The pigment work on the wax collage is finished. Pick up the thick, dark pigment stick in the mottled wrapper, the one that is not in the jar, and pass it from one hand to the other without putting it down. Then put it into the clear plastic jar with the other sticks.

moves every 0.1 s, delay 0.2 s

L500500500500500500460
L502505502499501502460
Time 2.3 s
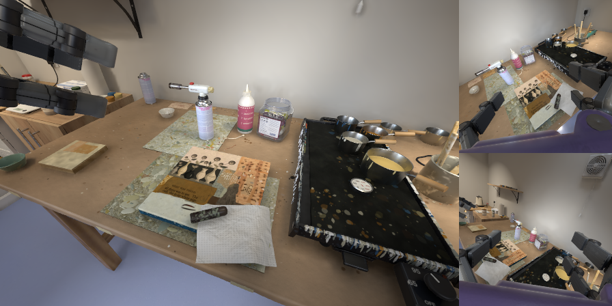C537 R574497269464507593593499536128e634567201 L458516312562550561569501428128e370553275

L506512504498502506460
L511520507497502509500
L514527509496503512500
L517531510496504514460
L518534510495504515460
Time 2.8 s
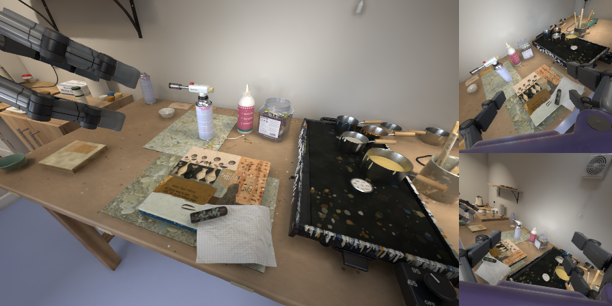C537 R574497269464507593593499536128e634567201 L462524315557560556566506425108e370549276

L519535508495504516460
L520535507495505517460
L521535505495505516460
L521536504495505516473
L522536501495505516500
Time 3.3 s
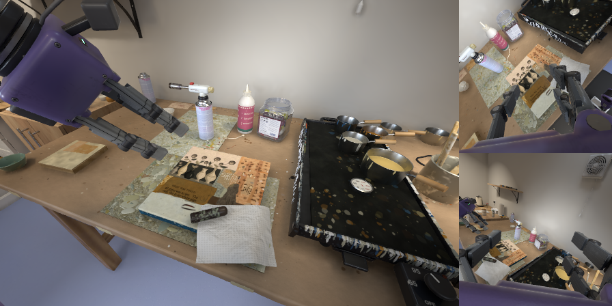C537 R574497269464507593593499536128e634567201 L473543320540580545556518419050e373529280

L522534498495504516500
L522534494495504516500
L522534492495505516500
L522533489495505516500e555449519
L521533485494505516500
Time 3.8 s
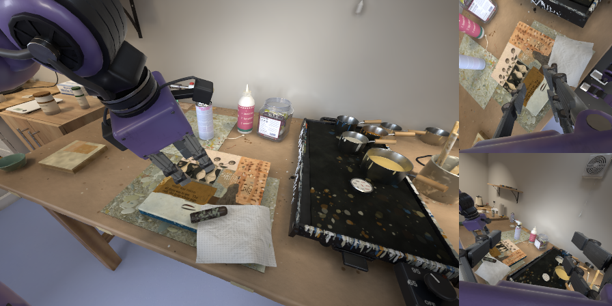C537 R574497269464507593593499536128e634567201 L484562318516593534542525413043e391498288

L517532485495504515500
L511529488496504513500e550484519
L506524492496503510500e533502521
L502519497497502507500e519510519
L500512500498502504500e509510513
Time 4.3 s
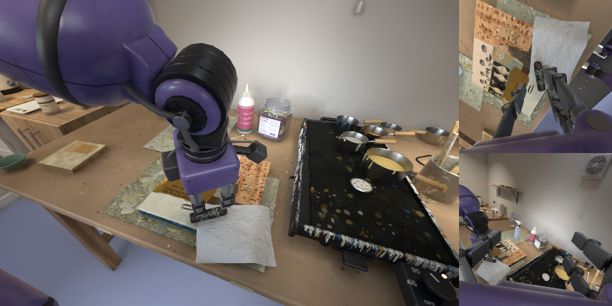C537 R574497269464507593593499536128e634567201 L492578312492596526529527408043e420484299

L500506501e502508508
Le500505504
L500501500500500500500
hold
hold
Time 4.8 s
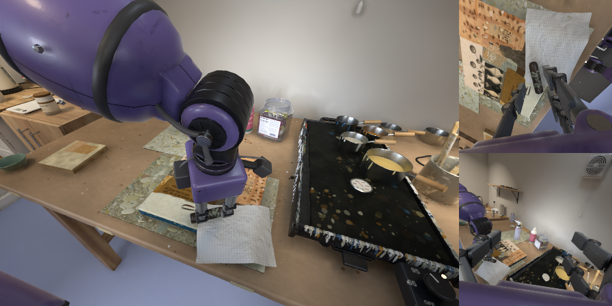C537 R574497269464507593593499536128e634567201 L492582312489596524526526407043e423488303

L499501500
L497506502
L496513504
L495519506e499513508
L496522506e498519512
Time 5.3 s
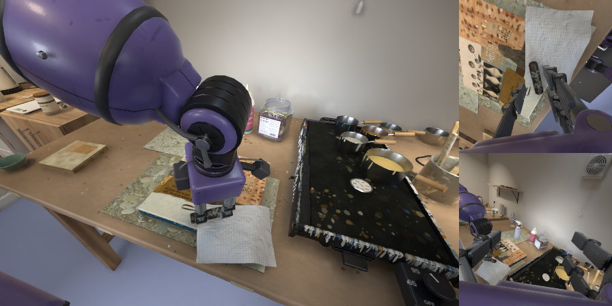C537 R574497269464507593593499536128e634567201 L491585313489596524526526407043e422489304

L496520506e499515509
L497516505e502508505
L498511503e502505503
L499508501500501500500e502504503
hold
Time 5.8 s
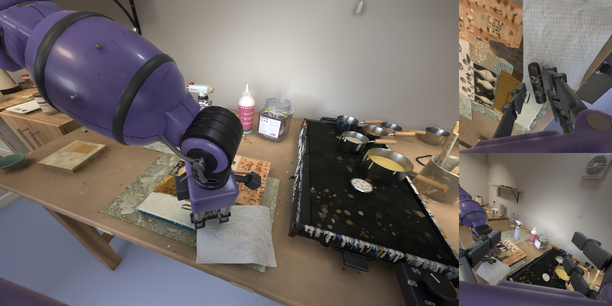C537 R574497269464507593593499536128e634567201 L489595315489596524526526407043e422495308

L499504501500500501477
hold
hold
hold
hold
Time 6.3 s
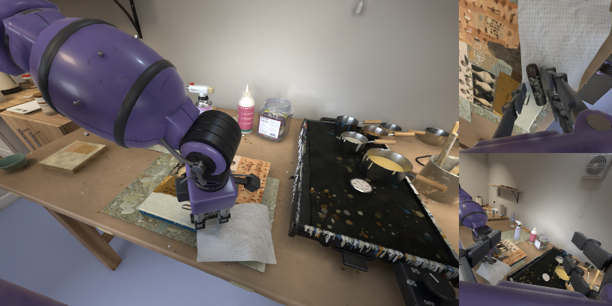C537 R574497269464507593593499536128e634567201 L490595315490597524525526407042e422496308

hold
hold
hold
L500503499500500501494
L500503498e501504503
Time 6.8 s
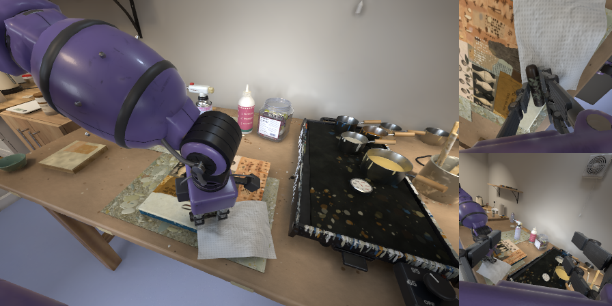C537 R574497269464507593593499536128e634567201 L489595316489596524526526407025e422496308

L500503497e501506503
hold
hold
hold
hold
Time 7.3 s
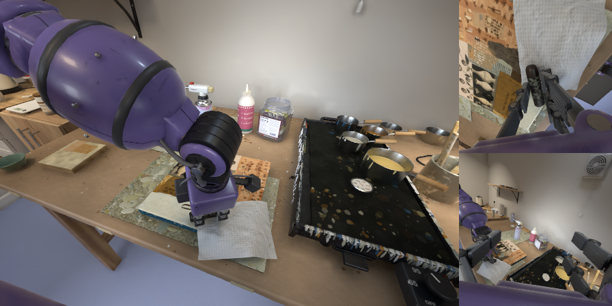C537 R574497269464507593593499536128e634567201 L490595315489596525526527407025e422496308

R498506507497498502460 L500499499498498498500
R495512515494496505460 L500495499497495495500
R492518521492494506460 L501489502496492492500
R490522525490493507500 L502484502495489490500
R489524529488493508460 L503482503494488488500
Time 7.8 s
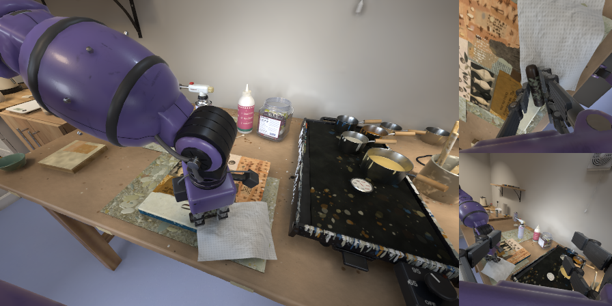C537 R572501275458512590591507541125e634568201 L490593315494598520534521408025e416497306

R487526531486493509460 L503482505494488487500
R486527532485493508460 L503482507494488487500
R485527533485493507460 L504483508494487487500
R484526533485493507467 L505484510494487487500
R482526533485493506500 L505485511495487487500
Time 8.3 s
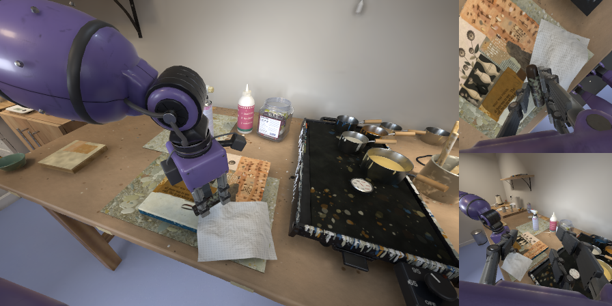C537 R564515292443527578582532548058e635563202 L492583318514598510557500418025e402501300

R480526533485494505500e505468516 L505486512495487487500
R478525532484495505500e504465522 L506486512494488487500
R478524531484496504500e503466526 L506487513494488487500
R478523530485496503500e499481539 L505488512495488488500
R476521530485496502500e494495553 L506488513495488488500
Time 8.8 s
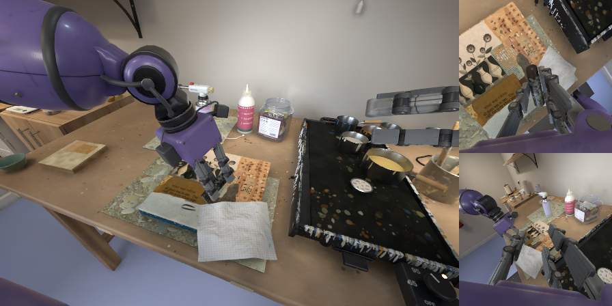C537 R553530309432541561572554544043e637547213 L495575324536593506572476435025e393506295

R472521531484496501500e489504562 L506489514494488487500
R468521531483497500500 L506489515494488486500
R465521530483497499500 L506489515494487487500
R463519527484497498500 L506488515494487487500
R461519525485498497500 L507489515495488487500
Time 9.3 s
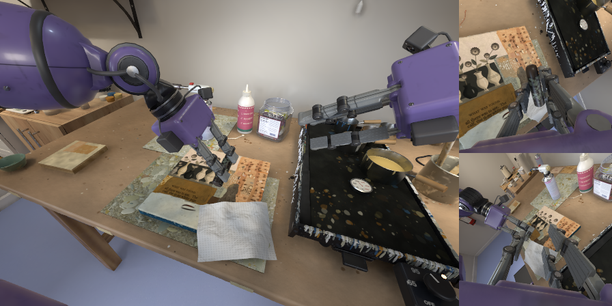C537 R537542326427555540568567530043e631548245 L498569332556583507576452457025e388509292

R463517520486499497500 L506490513495489488500
R467515515488500497500 L504492511496490490500
R475512510492500497500 L503493509497492492500
R483510506494500498500 L503495506498495494500
R491506503497500499500 L502497503499497497500
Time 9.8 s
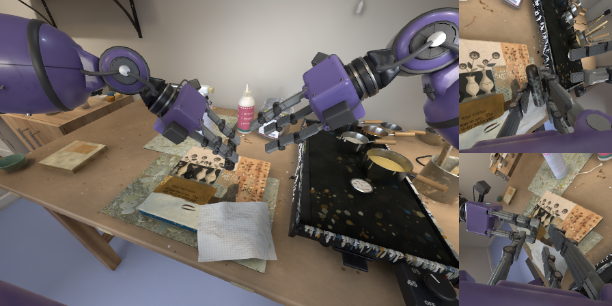C537 R519551336429567523571569516043e617548268 L501564339570571513571434476025e385511290

hold
R500500500
hold
hold
R496505501
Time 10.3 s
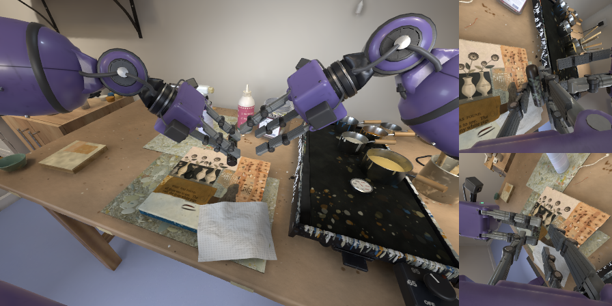C537 R517553337430568521571569514043e615548271 L501564340571569514570432479025e385512289

R490510502
R485515504
R483518505
R484517505
R487513504
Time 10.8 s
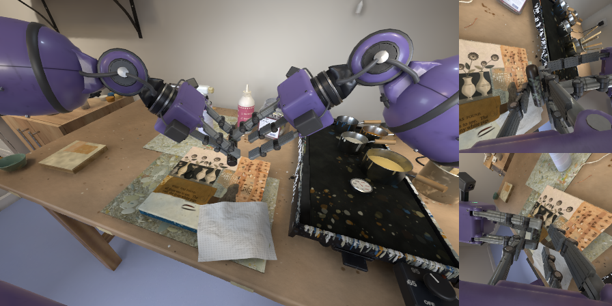C537 R511559338430568521571569514043e612551273 L501564340571569514570432479025e385511289

R491509503 L500500500
R493507501
R496504501
hold
hold
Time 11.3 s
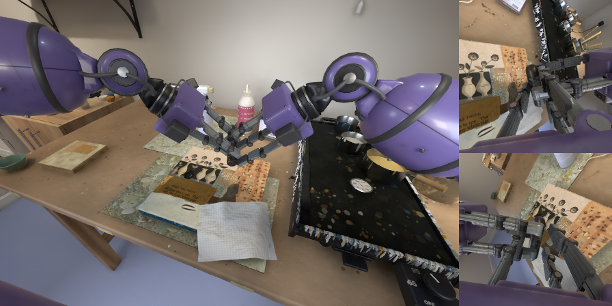C537 R506564339430568521571569514043e609553276 L501564340571569514570432479025e385511290

R500500500500500500476
hold
hold
hold
hold
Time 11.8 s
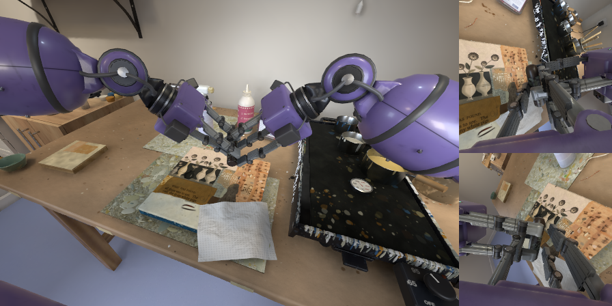C537 R506564340430568521571569514043e609553276 L501564340571569514570432479025e385511290

hold
hold
hold
hold
hold
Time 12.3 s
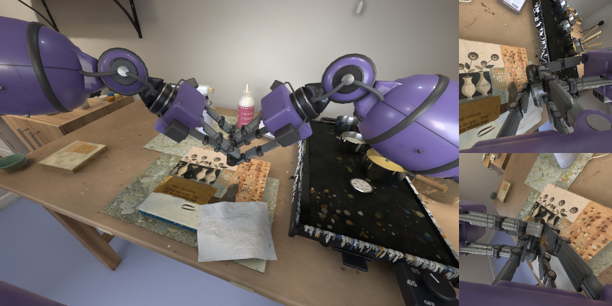C537 R506564340430568521571569514025e609553276 L501564340571569513570432479025e385511290

L500500500500500500520
hold
hold
hold
hold
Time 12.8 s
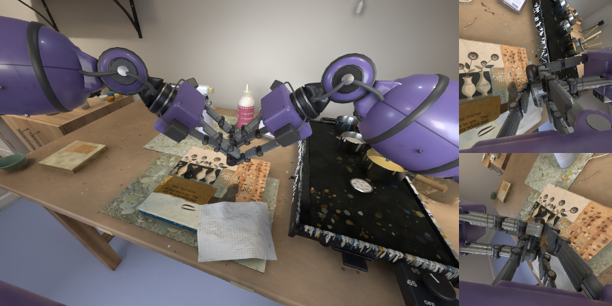C537 R506564340430568521571569514025e609553276 L501564340571569513570432479030e385511290

hold
L497498500
L490491498
L481483496
L472477495
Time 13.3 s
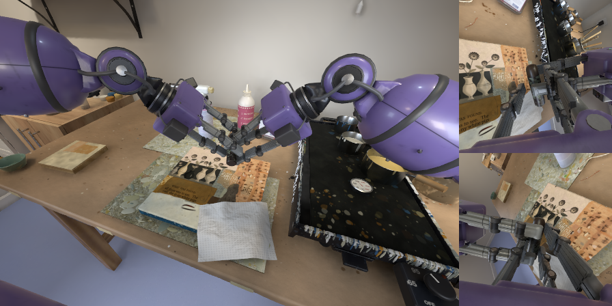C537 R506564340430568521571569514025e609553276 L499562340571569513570432479045e383512288

R501499501501500499500 L467475494
R504498507505499498500 L465477493
R508497513508497497500 L465480493
R512496518511496495500 L468485494e486512479
R514495522514496494500 L474490495e489510483
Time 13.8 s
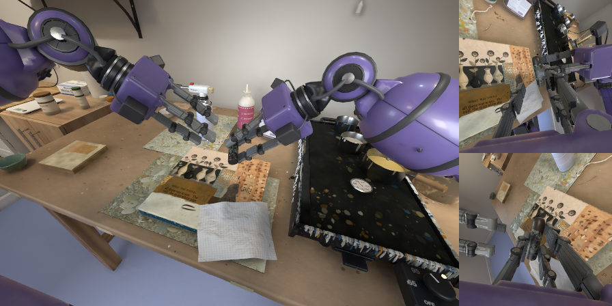C537 R508563342431569524573566520025e609553276 L482550336571569514570432479045e373521276

R515495524516495493500 L480494496e492510488
R516495526516495491500 L487496498e495506492
R517495526515495490500 L493499500
R517494526515495490500 L498500500500500500500
R516495526515495490500 L501500500
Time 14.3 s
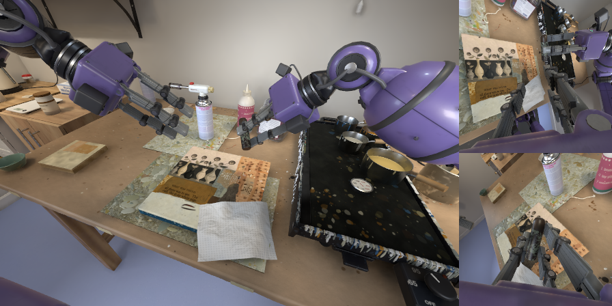C537 R516560355438570537578546543025e609549277 L472546334571569513570432479045e369525270

R516495526514495489500
R516495527514495488500
R516495526513494488500
R516495526513494487500
R516495526512495486500
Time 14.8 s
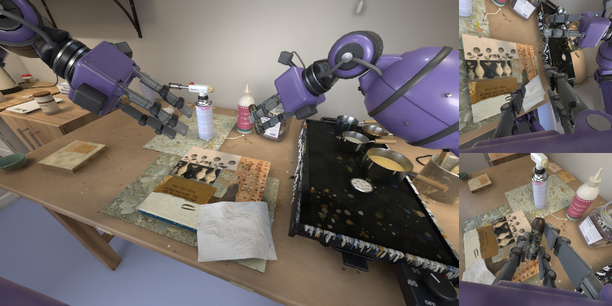C537 R525558370449570549578516560025e607545279 L473546334571569514570432479045e369525270

R516496526511495486500
R516495526511494486500
R517496527510494485500
R516496527509495485500
R516497526509495484500
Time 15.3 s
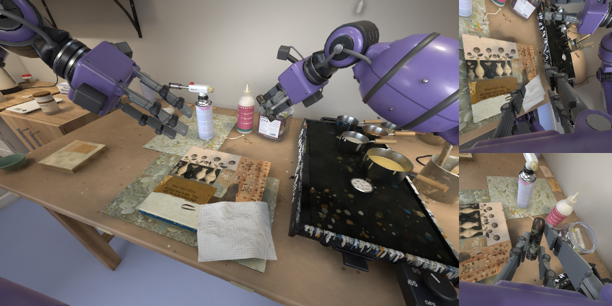C537 R534555385461571558570482569025e602540283 L473546334571569514570432479045e369525270

R516497526508494484500
R515497527507494484500
R515498527507494483500
R515499527506494483500
R515500528505494483500
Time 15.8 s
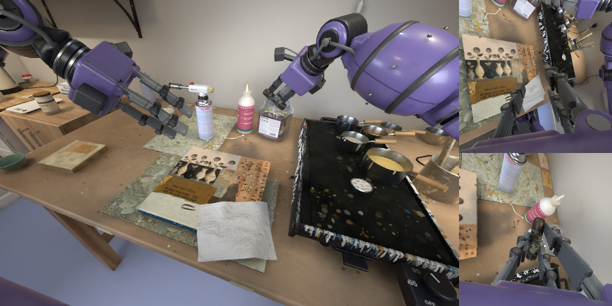C537 R542554399476572565552453571025e595535288 L473546334571569514570432479045e369525270

R515500528504494483500
R514502528504494482500
R513504528503494482500
R511506527502494483500
R509508525501495485500
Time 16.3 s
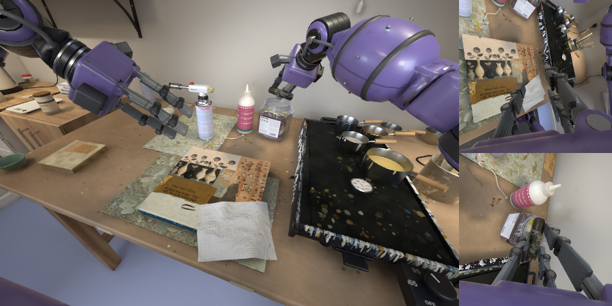C537 R550555415491573568524436573025e582530295 L473546334571569514570432479045e369525270

R506509520501496487500
R503508514501497490500
R502506509501498494500
R501503505500499497500
R500502502500500498500
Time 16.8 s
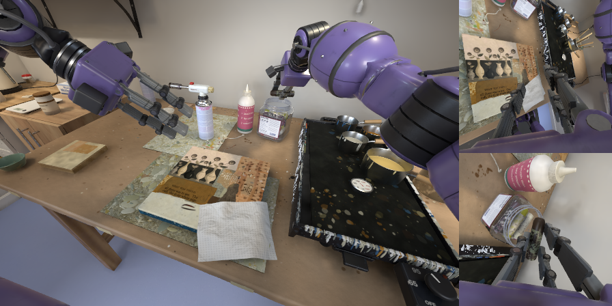C537 R554559424502573568504432573025e566528300 L473546334571569514570432479045e369525270

R500501500500500499500
hold
L500500500
hold
R498502502
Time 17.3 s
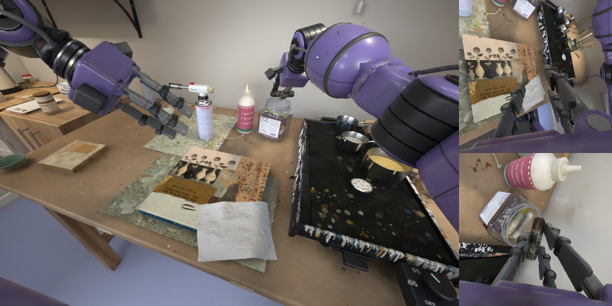C537 R554559425503573568503432573025e565528300 L472546334571569514570432479045e369525270

R495507506
R493512509501500500500
R495516507502500500500
R499517503 L500500500
R501517501
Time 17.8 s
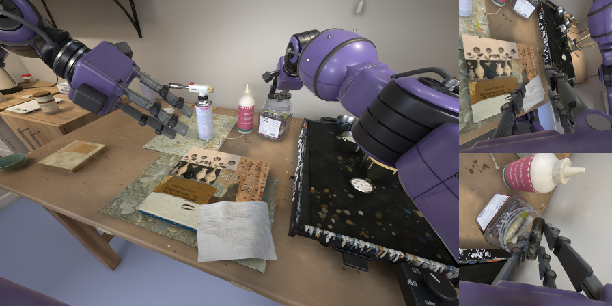C537 R552564427502572569503431572025e559530301 L473546334571569514570432479045e369525270

R500514500
R499511500500499500500
R500507500
R500503500
hold
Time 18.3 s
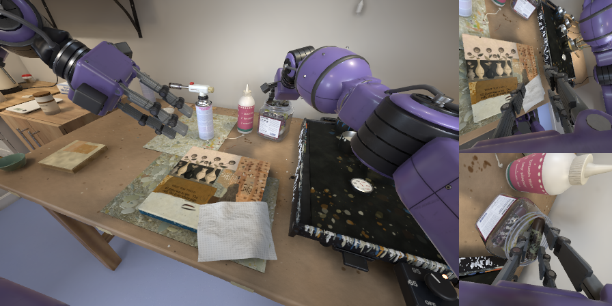C537 R552571428502572569502431572025e561534301 L472546334571569514570432479045e369525270

hold
R500499500500500500512
R500499501
R500498502
R500498502
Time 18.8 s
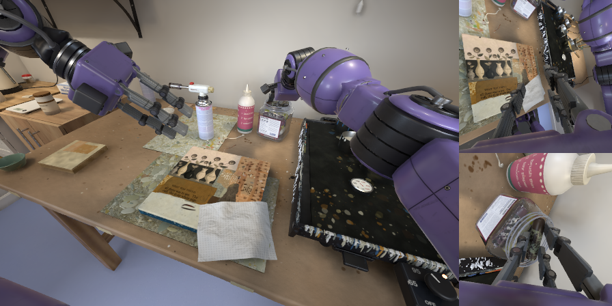C537 R552571428502572569502431572025e560534302 L472546334571569514570432479045e369525270

R500498501
R500498500
R500493496
R500486491
R501478484
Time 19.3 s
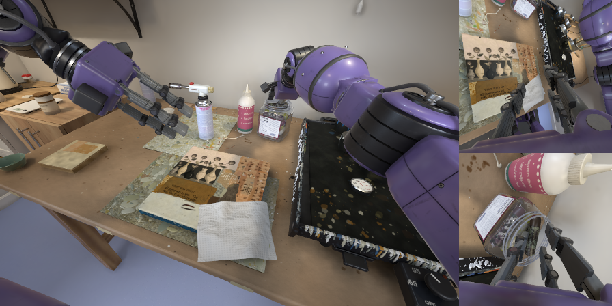C537 R551569428502572569502431572037e560533301 L472546334571569514570432479045e369525270

R500471477
R500468470
R499468466500500500523
R499472468
R499478472
